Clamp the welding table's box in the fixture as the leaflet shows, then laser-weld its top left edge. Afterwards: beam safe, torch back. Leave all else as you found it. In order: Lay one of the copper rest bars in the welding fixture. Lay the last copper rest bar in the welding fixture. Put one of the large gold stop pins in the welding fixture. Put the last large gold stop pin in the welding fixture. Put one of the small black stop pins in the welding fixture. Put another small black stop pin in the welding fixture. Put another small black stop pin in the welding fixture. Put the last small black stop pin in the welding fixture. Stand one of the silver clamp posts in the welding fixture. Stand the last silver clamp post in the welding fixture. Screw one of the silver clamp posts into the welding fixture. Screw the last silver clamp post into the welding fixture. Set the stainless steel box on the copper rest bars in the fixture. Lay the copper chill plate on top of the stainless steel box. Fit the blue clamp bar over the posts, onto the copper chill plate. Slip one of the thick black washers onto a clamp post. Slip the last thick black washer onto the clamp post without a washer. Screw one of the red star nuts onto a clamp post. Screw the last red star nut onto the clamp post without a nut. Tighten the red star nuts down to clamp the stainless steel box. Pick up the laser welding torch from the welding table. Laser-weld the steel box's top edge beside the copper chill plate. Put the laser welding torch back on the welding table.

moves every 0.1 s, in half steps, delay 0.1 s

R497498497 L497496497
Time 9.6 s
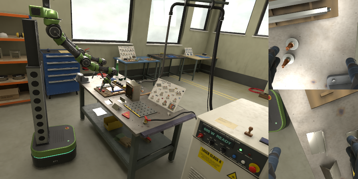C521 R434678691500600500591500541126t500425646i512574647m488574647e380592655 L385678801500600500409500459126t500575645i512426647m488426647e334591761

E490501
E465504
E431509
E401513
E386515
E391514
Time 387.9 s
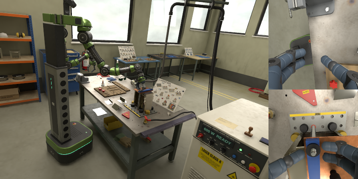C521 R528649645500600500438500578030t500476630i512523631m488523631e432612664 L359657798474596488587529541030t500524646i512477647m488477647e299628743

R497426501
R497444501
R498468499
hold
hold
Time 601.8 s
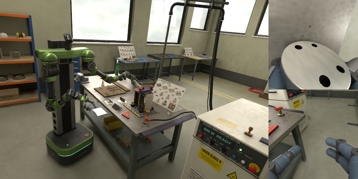C521 R418681584578542455452495412049t500466646i512533647m488533647e305709626 L520708851543589514572457555020t500530644i512496641m488490641e426670769

hold
L497492498501496503500t500485496i500506498m500507498
L495488497503496507500t500499500i500499500m500501500
L493486496502496511500t500501500i500498500m500499500
L493484496500496514500t500502500i500498500m500498500
L492484495500498514500t500502499i500498500m500497500
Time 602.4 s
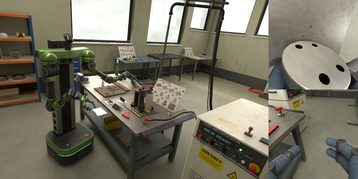C521 R418681584578542455452495412049t500466646i512533647m488533647e305709626 L520708851540590516573459555026t500534645i512494641m488488642e427670769

L492486495502498516500t500506500i500486503m500487502
L492488495502498516500t500517500i500468505m500473503
L492490495501498517500t500527500i500453503m500460502
L492496495501498517500t500525500i500447497m500457498
L492502495499498516500t500511500i500465497m500461496
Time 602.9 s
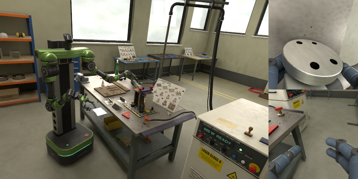C521 R417681584579542455452495412049t500466646i512533647m488533647e305709626 L519705851530594518576465555081t500556645i512459646m488456646e429667769

L490510494499498516500t500500501i500476497m500471495
L490512494500500514500t500494500
L491508492502500516500t500495500i500497500m500489497
L491506492503500514500i500510503m500497500
L490502494503500514500i500513503m500503501
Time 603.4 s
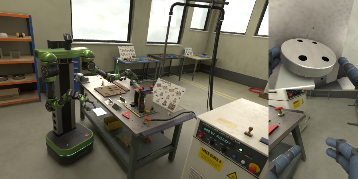C521 R418681584578542455452495412049t500466646i512533647m488533647e305709626 L518704850520596519579473555114t500558645i512430644m488424642e432664769

L490498494503500514500i500511502m500508503
L492496495503500514500i500506501m500510503
L492492495503498514500m500513503
L493490496503498514500m500512502
L493490496504500512500
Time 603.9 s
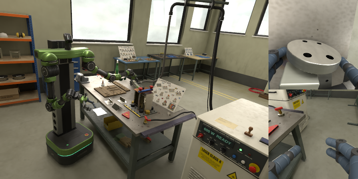C521 R418681584578542455452495412049t500466646i512533647m488533647e305709626 L516704849510597521581480555100t500558645i512443646m488437646e434662768

L495494497503500509500
L494494498
L495484497
L495468492
L496450488
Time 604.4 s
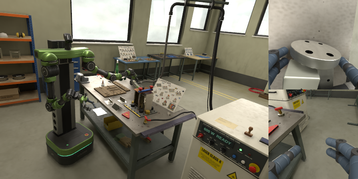C521 R418681584578542455452495412049t500466646i512533647m488533647e305709626 L515703848504597522582484555098t500558645i512443646m488443646e435662768

L495434485
L493418481
L492406478
L494398477
L494402477
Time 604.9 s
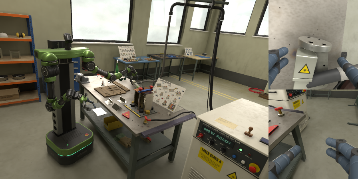C521 R418681584578542455452495412049t500466646i512533647m488533647e305709626 L514688845505597522582483555098t500558645i512443646m488443646e436661767

L495428485
hold
L497488498
hold
hold
